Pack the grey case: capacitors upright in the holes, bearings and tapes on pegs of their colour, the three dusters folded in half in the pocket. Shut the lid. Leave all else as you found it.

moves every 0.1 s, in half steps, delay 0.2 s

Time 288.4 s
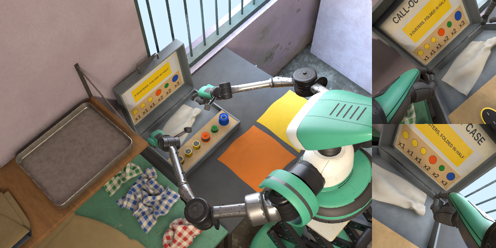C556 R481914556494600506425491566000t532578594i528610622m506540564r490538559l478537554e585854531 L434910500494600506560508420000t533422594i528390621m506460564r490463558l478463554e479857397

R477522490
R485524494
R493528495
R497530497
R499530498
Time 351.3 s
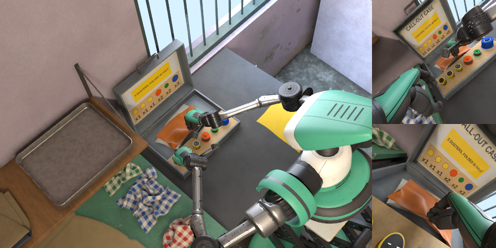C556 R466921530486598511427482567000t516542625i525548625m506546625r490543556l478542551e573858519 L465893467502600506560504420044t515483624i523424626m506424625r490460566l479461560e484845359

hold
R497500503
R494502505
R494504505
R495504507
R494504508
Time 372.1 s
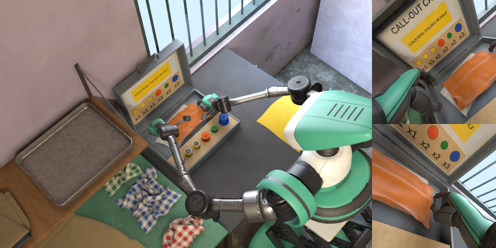C556 R486931558499599511441490580000t532578595i529610621m506541564r490537558l478538554e583860528 L435905511498600509559509420040t515481624i523426626m506426625r490460566l479461560e479861407

hold
R501508502
Ri501499501
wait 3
Ri501499501
hold
Ri501498501
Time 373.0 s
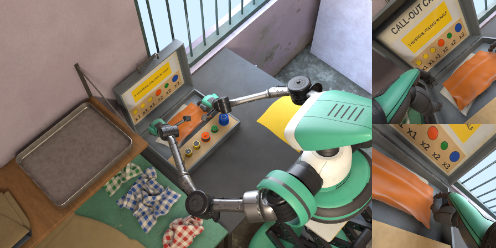C556 R486931558498599512441489580000t532578595i529611622m506541564r490537558l478538554e583860528 L435905511498600509559509420040t515481624i523426626m506426625r490460566l479461560e479861407

Ri500496501
Ri500495501
Ri500496501
Ri501497501
hold
hold
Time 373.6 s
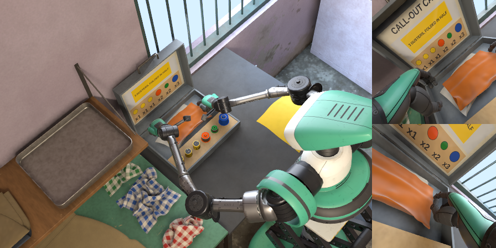C556 R486931558498599512441490580000t532578595i529611621m506541564r490537558l478538554e583860528 L435905511498600509559509420040t515481624i523426626m506426625r490460566l479461560e479861407

hold
Ri500496501
hold
hold
Ri500495502
hold
hold
Ri500494502
hold
hold
Ri500494502
hold
Ri500493503
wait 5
Ri499493502
R501508502
R500508503
R498508504
R499508506
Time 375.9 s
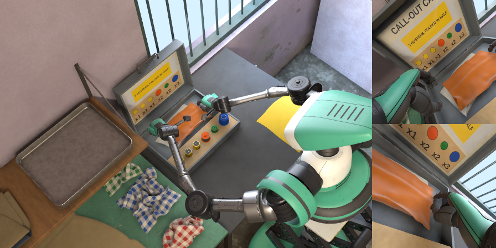C556 R486931558498599512441489580000t532578595i528609622m506541564r490537558l478538554e583860528 L435905511498600509559509420040t515481624i523426626m506426625r490460566l479461560e479861407

R498508507
R498508507
R498508507i501498501
R499510508
R498508507
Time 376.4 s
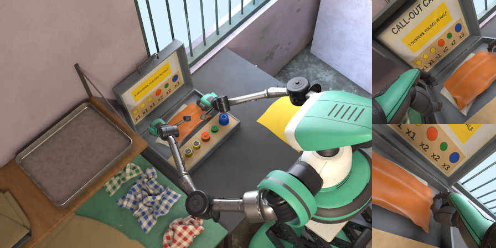C556 R485931560498599512441489580000t532578595i528604623m506541564r490537558l478538554e581860527 L435905511498600509559509420040t515481624i523426626m506426625r490460566l479461560e479861407

R498508507i501501500
hold
Ri501503499
Ri501504499
Ri501505499
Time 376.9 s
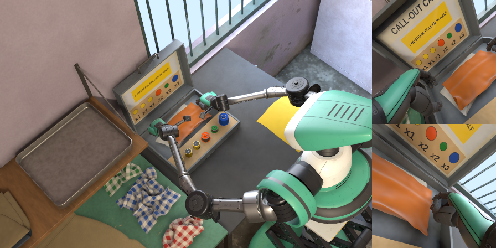C556 R484931561498599512441489580000t532578595i528604623m506541564r490537558l478538554e581860526 L435905511498600509559509420040t515481624i523426626m506426625r490460566l479461560e479861407

Ri501505498
R503502500i500504498
R506498498i500504498
R506494495
R503490495
R495490494498498501500i500499501
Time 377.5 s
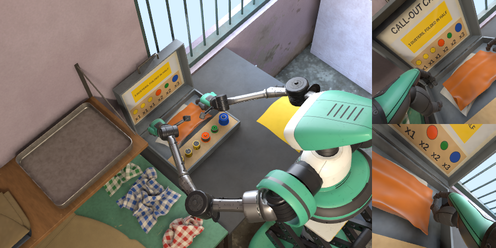C556 R485931560499599511441491580000t532578595i529611621m506541564r490537558l478538554e581860527 L435905511498600509559509420040t515481624i523426626m506426625r490460566l479461560e479861407

R488492494i500498501
R484496493
R487498493
R491502495
R491506495
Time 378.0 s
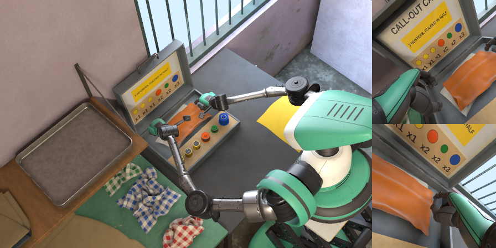C556 R482929558499599510440491580000t532578595i529610621m506541564r490537558l478538554e579859525 L435905511498600509559509420040t515481624i523426626m506426625r490460566l479461560e479861407

hold
R499502498
hold
hold
hold
R500502500
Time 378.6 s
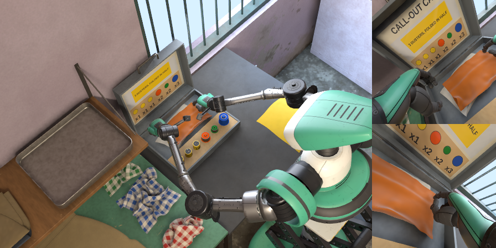C556 R481930558499599510440491580000t532578595i529610621m506541564r490537558l478538554e578860524 L435905511498600509559509420040t515481624i523426626m506426625r490460566l479461560e479861407

R500504500
R502506499
R502506499
R500498500
R500498500
hold
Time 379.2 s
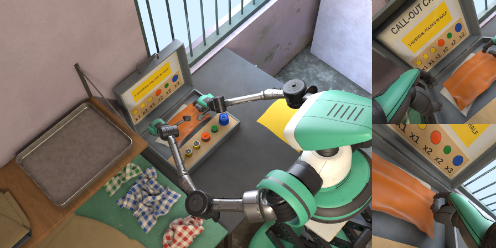C556 R481930558499599511440491580000t532578595i529610621m506541564r490537558l478538554e578860524 L435905511498600509559509420040t515481624i523426626m506426625r490460566l479461560e479861407

hold
hold
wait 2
R500502500i500499500
R500504500
R500506500
